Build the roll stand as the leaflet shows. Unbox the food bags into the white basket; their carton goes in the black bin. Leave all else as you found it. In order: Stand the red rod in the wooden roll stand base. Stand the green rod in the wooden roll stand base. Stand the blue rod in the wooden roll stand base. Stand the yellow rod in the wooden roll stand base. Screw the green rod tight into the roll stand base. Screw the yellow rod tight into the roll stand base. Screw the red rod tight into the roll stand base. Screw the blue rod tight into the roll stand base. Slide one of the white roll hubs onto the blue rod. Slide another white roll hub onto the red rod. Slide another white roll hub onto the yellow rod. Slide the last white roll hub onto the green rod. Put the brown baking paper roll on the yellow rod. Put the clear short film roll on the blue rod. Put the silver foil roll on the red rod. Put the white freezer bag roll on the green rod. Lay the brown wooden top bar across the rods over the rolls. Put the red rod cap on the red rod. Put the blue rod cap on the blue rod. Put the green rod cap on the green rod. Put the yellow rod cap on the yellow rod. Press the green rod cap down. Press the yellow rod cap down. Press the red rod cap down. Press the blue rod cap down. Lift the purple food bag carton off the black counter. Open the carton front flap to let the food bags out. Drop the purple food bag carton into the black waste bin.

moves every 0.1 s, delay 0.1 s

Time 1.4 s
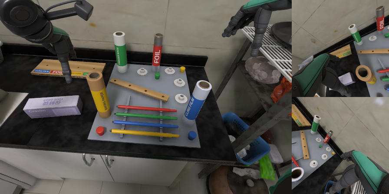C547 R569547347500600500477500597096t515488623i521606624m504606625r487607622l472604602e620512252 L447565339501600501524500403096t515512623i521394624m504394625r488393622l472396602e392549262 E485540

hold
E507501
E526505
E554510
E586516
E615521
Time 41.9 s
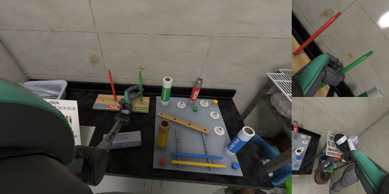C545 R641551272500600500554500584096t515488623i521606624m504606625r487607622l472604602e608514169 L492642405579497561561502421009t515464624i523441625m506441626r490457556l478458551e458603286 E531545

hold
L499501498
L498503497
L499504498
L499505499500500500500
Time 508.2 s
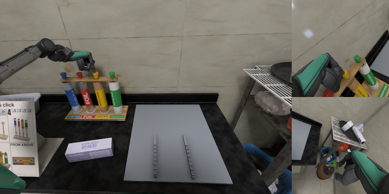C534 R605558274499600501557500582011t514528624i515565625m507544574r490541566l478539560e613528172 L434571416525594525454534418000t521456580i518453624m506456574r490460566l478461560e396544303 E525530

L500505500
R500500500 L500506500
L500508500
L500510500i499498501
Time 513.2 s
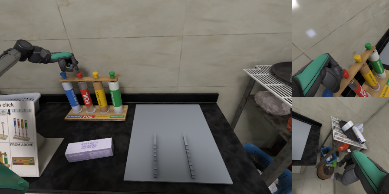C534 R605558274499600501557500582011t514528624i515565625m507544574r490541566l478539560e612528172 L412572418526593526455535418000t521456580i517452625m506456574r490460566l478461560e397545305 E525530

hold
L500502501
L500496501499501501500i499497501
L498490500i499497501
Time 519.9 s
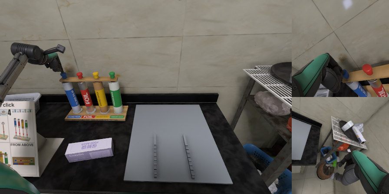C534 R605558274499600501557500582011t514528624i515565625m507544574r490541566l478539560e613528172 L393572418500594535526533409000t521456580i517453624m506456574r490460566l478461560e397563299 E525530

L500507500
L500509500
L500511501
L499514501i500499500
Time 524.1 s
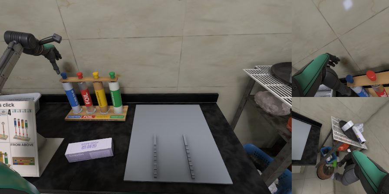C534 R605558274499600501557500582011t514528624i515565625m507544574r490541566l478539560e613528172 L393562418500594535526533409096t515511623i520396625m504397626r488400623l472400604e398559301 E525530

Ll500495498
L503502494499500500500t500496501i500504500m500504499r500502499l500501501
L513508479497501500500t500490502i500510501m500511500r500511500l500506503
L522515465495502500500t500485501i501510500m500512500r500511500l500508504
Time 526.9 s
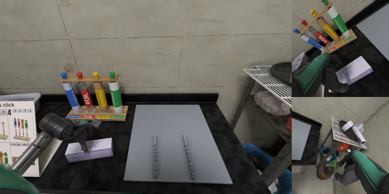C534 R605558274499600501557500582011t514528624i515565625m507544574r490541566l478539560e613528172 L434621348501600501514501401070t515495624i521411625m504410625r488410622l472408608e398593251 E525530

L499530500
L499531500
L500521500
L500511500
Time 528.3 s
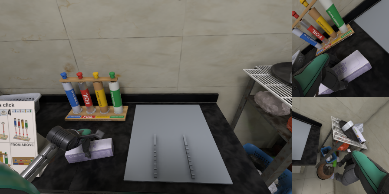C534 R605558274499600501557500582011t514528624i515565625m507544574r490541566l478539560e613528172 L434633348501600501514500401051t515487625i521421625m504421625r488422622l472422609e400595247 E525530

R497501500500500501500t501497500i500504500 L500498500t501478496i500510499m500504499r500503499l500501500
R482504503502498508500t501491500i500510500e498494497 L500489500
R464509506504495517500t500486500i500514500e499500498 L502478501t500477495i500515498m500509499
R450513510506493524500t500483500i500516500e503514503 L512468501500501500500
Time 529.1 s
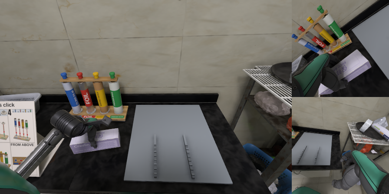C534 R574566284452587510540512591045t515506624i515588625m507544574r490541566l478539560e616541178 L449615349502600501510500401048t516485624i521422626m504422625r488422621l473423609e401595260 E525530

R456515532508490524500 L551476504500504498500
R461515536508491521500 L551477504500504498500
R465515540508491519500 L551477504500504498500
R470515544507491516500 L551477504500504498500
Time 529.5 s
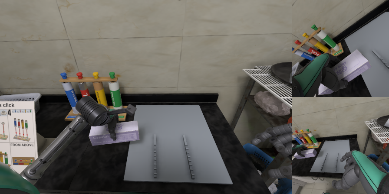C534 R556572298427567510523511597046t515505624i515588625m507544574r490541566l478539560e614568194 L470606350504600501505500400048t516485624i521422626m504422625r488422621l473423609e410597277 E525530

R475516548506492514500 L552477504500504498500
R480516552505493511500 L551477504500503498500
R484516556505494509500 L550477503500503498500t499476495m501507498l500501500
R489516560504495506500 L544480502500503498500
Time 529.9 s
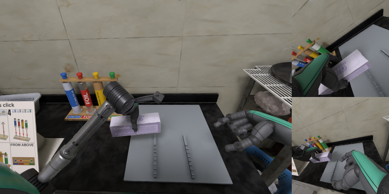C534 R547578319415553505510507599046t515505624i515588625m507544574r490541566l478539560e604582215 L491597351506600500501500400048t516485624i521422626m504422625r488422621l473423609e427596292 E525530

R494516563504496503500 L535483502500503498500
R497516565504497500500 L524488502
R497515563504498498500 L516492501
R488511545503499497500 L508496500501501500500
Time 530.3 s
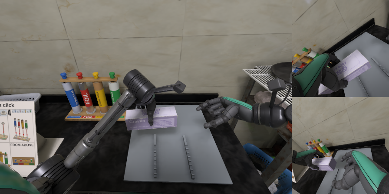C534 R544586347414551502503502600046t515505624i515588625m507544574r490541566l478539560e593583238 L503591351507600500498500400048t516485624i521422626m504422625r488422621l472423609e437595297 E525530

R479507524
R479504509501501498500
R484502502 L500499499500500499500
R490500500
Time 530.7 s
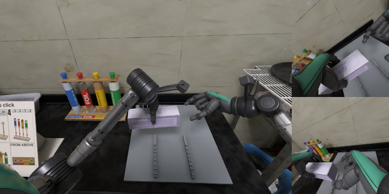C534 R536587351415553502503500600046t515505624i515588625m507544574r490541566l478539560e588582244 L504591352507600501497501400048t516485624i521422626m504422625r488422621l472423609e438594298 E525530

R493500500
hold
R499501500
hold
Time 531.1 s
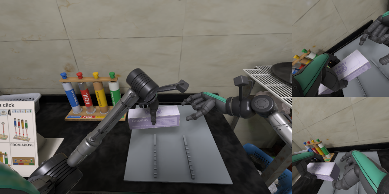C534 R534588351415553502503500600046t515505624i515588625m507544574r490541566l478539560e587583244 L504591352508600500497501400048t516485624i521422626m504422625r488422621l472423609e438595298 E525530

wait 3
R500499499
Lt498476495
hold
R501500499
hold
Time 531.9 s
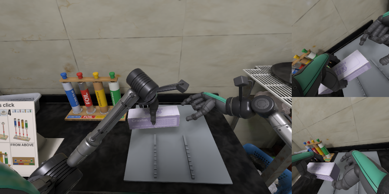C534 R534587351415553502503500600046t515505624i515588625m507544574r490541566l478539560e587583244 L504591352508600500497501400048t515485624i521423626m504422625r488422621l472423609e438595298 E525530

hold
R493504501
R487508503
R484508502
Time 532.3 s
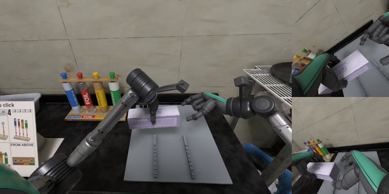C534 R533589351415553502503501600046t515505624i515588625m507544574r490541566l478539560e586583245 L504591352508600500497501400048t515485624i521423626m504422625r488422621l472423609e437595298 E525530

R487503501
R490500499
R494499499
hold
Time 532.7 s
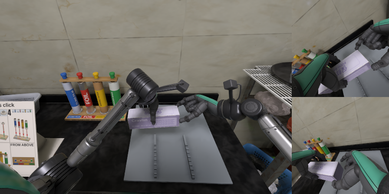C534 R528590352415553502503501600046t515505624i515588625m507544574r490541566l478539560e585584245 L504591352508600500497501400048t515485624i521423626m504422625r488422621l472423609e438595298 E525530

hold
Lt500476495m500506499r501503500
hold
Rt500504500i500497500
R498500500t500510500i500491500
R497500500t500513500i500488500
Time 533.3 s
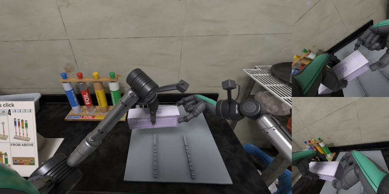C534 R527590352415553502503500600036t515511624i515582625m507544574r490541566l478539560e584584245 L504591352508600500497501400048t515485624i521423626m504422625r488422622l472423609e438595298 E525530

Rt500502500i500498500
Rt501504500i501498500m500500499r500500499l501501499
Rt501509499i501493499m500500497r500500497l501500497
Rt501513499i501488499l501500497
Rm500500497r500500497
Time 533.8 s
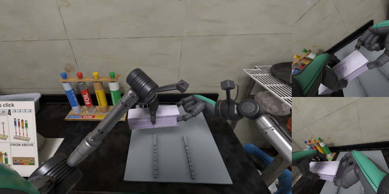C534 R527590352415553502503500600031t515515624i516578625m507544571r490541564l479539557e584584245 L504591352508600500498501400048t515485624i521422626m504422625r488422622l472423609e438595298 E525530

R501499500t501516498i501486498m500500497r500500497l501500497
R503499500t501517498m500500497r500500497
R505499500m500500497r500500497l500500498
R505499500i501486498m500500497r500500497l500500498
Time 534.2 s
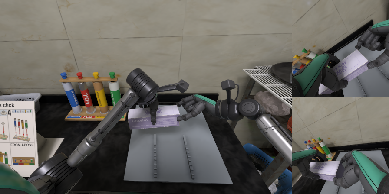C534 R528590352415553502503501600030t515515624i516577625m507544567r490540560l479539554e584584245 L504591352508600500497501400048t516485624i521422626m504422625r488422622l472423609e438595298 E525530

R506498500
R507498501m500500497r500501498l500501498
R507498501e505496500
R507499501
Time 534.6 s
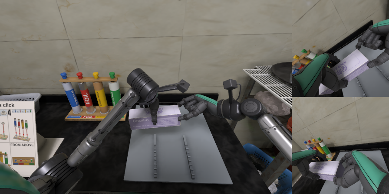C534 R529590352415553502503500600030t515516625i516578626m507544564r491541558l479540552e585584245 L504591352508600500497501400048t517484624i522422626m504422625r489423622l473423609e438594298 E525530

R509498500m500501499r499501499l500501499
R509498500
R508498500
R504500500t500493501i499507501m500499511r500498509l501498508
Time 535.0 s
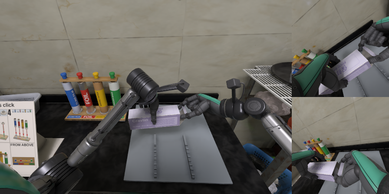C534 R531589352415553502503500600011t516529623i516565624m507545563r490542557l478541551e586583245 L504591352508600500497501400048t516485624i521422626m504422625r488423622l472423609e438595298 E525530

hold
Rl500499506
hold
R500499499
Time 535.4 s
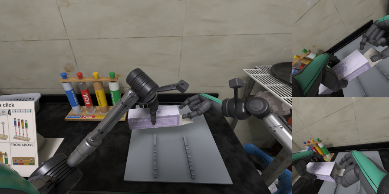C534 R532589352415553502503500600024t515520624i515574625m507544574r490540566l479539559e586583245 L504591352508600500497501400048t516485624i521422626m504422625r488422622l472423609e438595298 E525530

hold
hold
hold
hold
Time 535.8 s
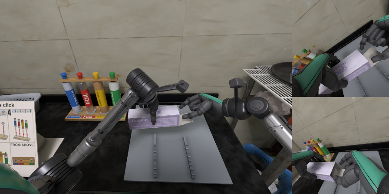C534 R532589352415553502503500600024t515519624i515574625m507544574r490540566l479539559e587583245 L504591352508600500497501400048t516485624i521422626m504422625r488422622l472423609e438594298 E525530

hold
hold
R502499500t500506500i500496500
R506499500
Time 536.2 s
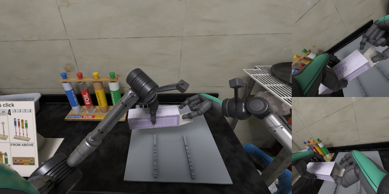C534 R533589352415553502503500600020t515522624i515572625m507544574r490540566l479539559e587583245 L504591352508600500497501400048t516485624i521422626m504422625r488422622l472423609e438594298 E525530

R511503500
R514509501t500503500i500496500
R514514501t500503500
R512516501t500501500i499500500
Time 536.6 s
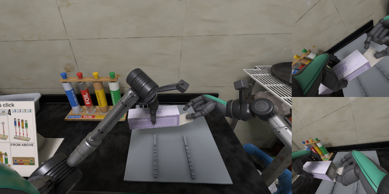C534 R537592352415553502503501600015t516526624i516568625m507544574r490540566l479539559e587583244 L504591352508600500497501400048t516485624i521422626m504422625r488422622l472423609e438594298 E525530

R510518500t500502500i500498500
R509517500t500508498i501493498m500500498r500501498l500501499
R506511500t499502500i500499500m499500500r500501500l501500500
Rt499497501r500500501
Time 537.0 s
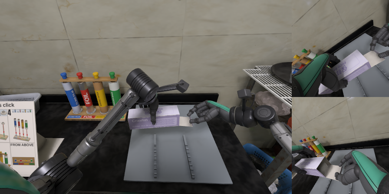C534 R541599352415553502503500600009t515530624i516565625m506544573r490541565l479539559e586585243 L504591352508600500497501400048t516485624i521422626m504422625r488422622l472423609e438595298 E525530

Rt500495501l500500501
Rt500497500m500500501
hold
hold
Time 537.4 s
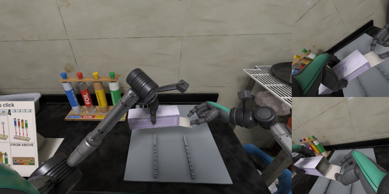C534 R541599352415553502503501600014t515526624i515567625m506544574r490540566l478539560e586585243 L504591352508600500497501400048t516485624i521422626m504422625r488422622l472423609e438594298 E525530

R502498500
R509494500
R519488499
R530482492500502497500
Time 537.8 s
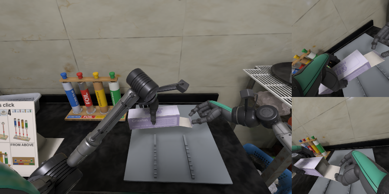C534 R545597352415553502503501600014t515526624i515567625m506544574r490540566l478539560e588584243 L504591352508600500497501400048t516485624i521422626m504422625r488422622l472423609e438594298 E525530

R538478483500504493500
R538478471499506489500
R535480462499508486500
R531482457498509484500
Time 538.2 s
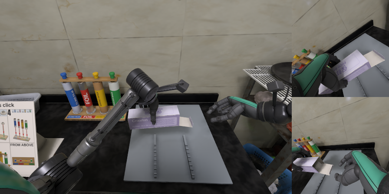C534 R560589342424565509512500599014t515526624i515567625m506544574r490540566l478539560e599580231 L504591352508600500497501400048t516485624i521422626m504422625r488422622l472423609e437595298 E525530

R530483456498509483500e532481457
R529483456497509484500e529477459
R529484456496509484500
R529484457495509484500
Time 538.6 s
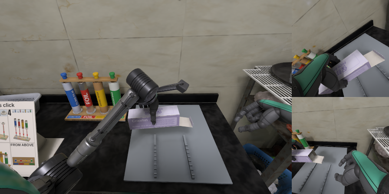C534 R575581322446582515527500596014t515526624i515567625m506544574r490540566l478539560e611572214 L504591352508600500497501400048t516485624i521422626m504422625r488422622l472423609e438595298 E525530

R529483457495509484500
R529484457495509484500
R530484457494509484500 Lt498477495r499503500l501501500
R530484458493509484500
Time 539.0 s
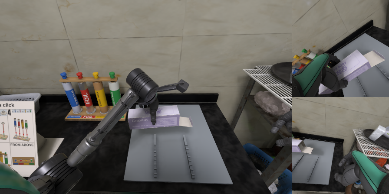C534 R587575304467593515540499592014t515526624i515567625m506544574r490540566l478539560e617560199 L504591352508600500497501400048t515485624i521422626m504422625r488422622l473423609e438595298 E525530

R529484458492509485500
R529484458492509485500
R530484458492509485500
R530485458491509485500
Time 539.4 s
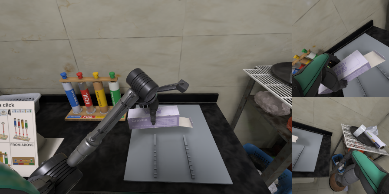C534 R598569289487599509550499587014t515526624i515567625m506544574r490540566l478539560e617547184 L504591352508600500497501400048t515485624i521423626m504422625r487422622l473423609e438594298 E525530

R528486461491509487500
R518490475494506492500
R507496490497502497500
hold
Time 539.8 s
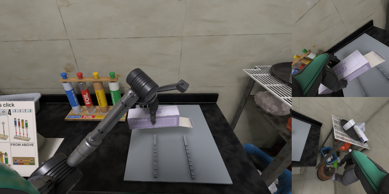C534 R606565277499600501557500582014t515526624i515567625m506544574r490540566l478539560e615538176 L504591352508600500497501400048t515485624i521423626m504422625r487422622l473423609e438595298 E525530

hold
hold
Lt500477496r501504499l499501500
B501503503
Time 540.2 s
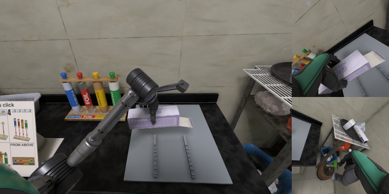C534 R606565277499600500557500582014t515526624i515567625m506544574r490540566l478539560e615538177 L504591352508600500497501400048t515485624i521423626m504422625r488423622l472423609e438595298 E525530

B504514513
B508529526
B512543539
B514553547
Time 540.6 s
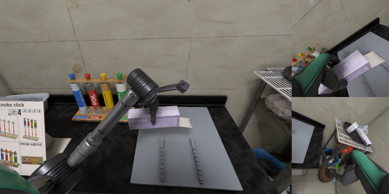C534 R606565278499600501557500582014t515526624i515567625m506544574r490540566l478539560e615538173 L503591352507600501497501400048t515485624i521423626m504422625r488423622l472423609e440595298 E525530

B515558552
B515558552
B514553548
Lt501476495r500503500l500502500 B511543540
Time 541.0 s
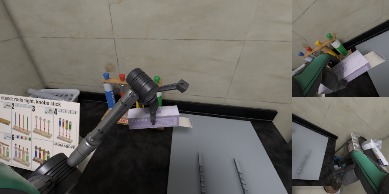C534 R606565277499600500557500582014t515526624i515567625m506544574r490540566l478539560e616538176 L504591351508600500497500400048t515485624i521423626m504422625r488423622l472423609e438594297 E525530

B508530528
B504514514
hold
hold
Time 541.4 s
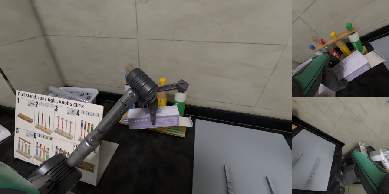C534 R607565277500600500557500582014t515526624i515567625m506544574r490540566l478539560e617538176 L504591351508600500497500400048t515485624i521423626m504422625r488423622l472423609e439594297 E525530

hold
hold
hold
hold
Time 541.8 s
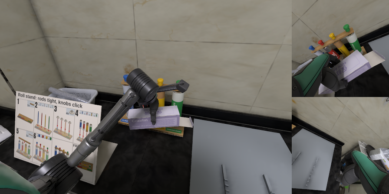C534 R606565277499600500557500582014t515526624i515567625m506544574r490540566l478539560e616538176 L504591352508600500497501400048t515485624i521423626m504422625r488423622l472423609e438594298 E525530

hold
hold
hold
hold
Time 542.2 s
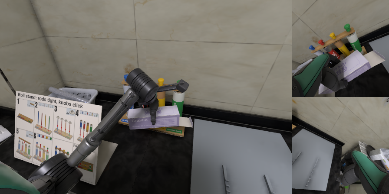C534 R606565277499600500557500582014t515526624i515567625m506544574r490540566l478539560e615538177 L504591352507600501497501400048t515485624i521423626m504422625r488423622l472423609e437594298 E525530

hold
hold
L493486503i499513497l501502500
L486472506501499501500
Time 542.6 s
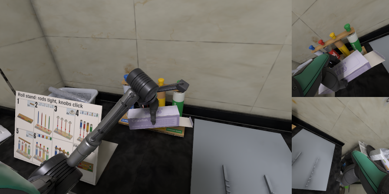C534 R606565277499600500557500582014t515526624i515567625m506544574r490540566l478539560e615538177 L502588353508600501497501400048t515485624i521423625m504423625r488423622l472423609e438594298 E525530

L480459509e498482519
L476454510501498501500e480465528
L472452511501498501500e464451530
L468455513502498502500e459448524
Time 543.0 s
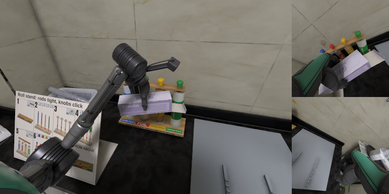C534 R606565277499600500557500582014t515526624i515567625m506544574r490540566l478539560e615538177 L492570357506600503500503400048t515485624i521423625m504423625r488423622l472424609e431581309 E525530

L463464515502498502500e457454511
L458474518502497502500e452459500
L452486520502496501500e448464488
L449496521502496501500e452474480
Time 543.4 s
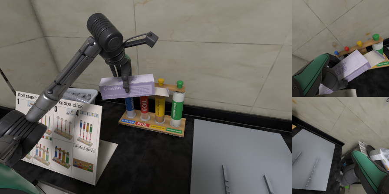C534 R606565277499600500557500582014t515526624i515567625m506544574r490540566l478539560e615538177 L477561364503600506503506400048t515485624i521423625m504423625r488423622l472424609e412564310 E525530

L449502521503497502500
L449504521503497503500
L449505521502496503500
L449505521503496503500
